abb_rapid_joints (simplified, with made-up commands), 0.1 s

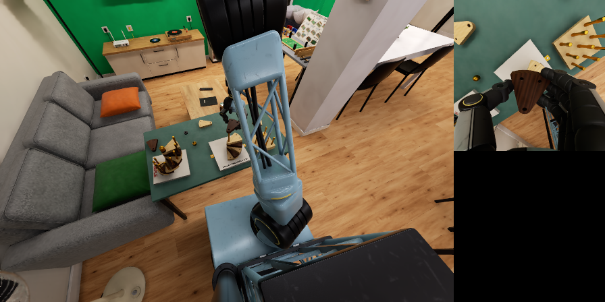R joints -27 26 -34 116 21 44 105, 624 -17 986, -1 0 -100, -58 -82 1, 61, tips 0 -42 175, 30 30 178, 0 43 179, -30 30 177. Torso joints 499. Base. Camera 9 186 1638, 54 -14 -83, -25 -97 0
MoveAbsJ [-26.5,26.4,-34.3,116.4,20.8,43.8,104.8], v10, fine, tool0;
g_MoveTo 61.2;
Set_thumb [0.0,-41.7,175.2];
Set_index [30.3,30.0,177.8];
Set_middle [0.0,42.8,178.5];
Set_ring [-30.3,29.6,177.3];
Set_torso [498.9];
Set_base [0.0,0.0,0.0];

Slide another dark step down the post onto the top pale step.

MoveAbsJ [-25.8,27.4,-33.5,116.8,21.8,42.4,103.9], v80, fine, tool0;
g_MoveTo 46.2;
Set_thumb [0.0,-16.0,168.5];
Set_index [30.3,22.0,176.2];
Set_middle [0.0,20.9,174.3];
Set_ring [-30.3,18.0,174.3];
Set_base [-0.1,0.0,0.0];
